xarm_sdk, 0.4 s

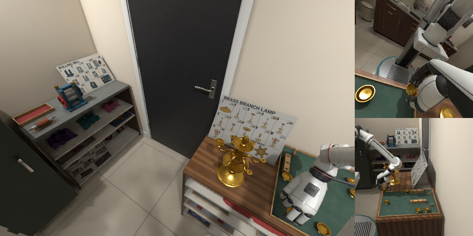R 458 -95 863, 1 -1 -100, -96 28 -1, 35, tips 22 38 176, 34 95 178, 9 93 178, -14 58 83, -30 58 75. Base. Camera 13 200 1591, 63 40 -67, 53 -85 0
arm.set_servo_cartesian([458.2, -95.1, 863.1, -179.4, -0.2, -106.3])
arm.set_gripper_position(218)
arm.move_thumb(21.6, 37.7, 176.3)
arm.move_index(34.0, 94.9, 177.9)
arm.move_middle(9.3, 93.2, 177.6)
arm.move_ring(-13.9, 57.8, 83.0)
arm.move_little(-30.3, 57.9, 75.0)
base.move(0.0, 0.0, 0.0)

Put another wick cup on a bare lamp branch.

arm.set_servo_cartesian([400.5, -28.6, 910.8, -179.5, -0.4, -98.7])
arm.set_gripper_position(122)
arm.move_thumb(22.5, 47.0, 174.4)
arm.move_index(33.1, 89.4, 176.9)
arm.move_middle(8.8, 89.9, 176.7)
arm.move_ring(-14.1, 60.0, 80.0)
arm.move_little(-30.0, 58.5, 73.0)
